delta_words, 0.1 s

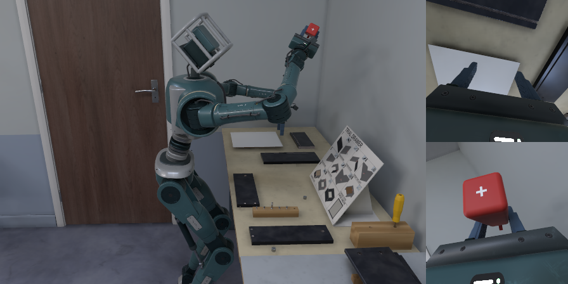R 415 152 1663, 45 -53 72, 88 42 -24, 42. L 386 742 2070, -1 100 -1, 0 -1 -100, 84. Base. Camera 829, 0 36 93, 100 1 0

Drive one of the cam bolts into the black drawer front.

R left 2 down 29 away 50 tipnear 5 tipleft 6 close 10 L right 0 B500500500
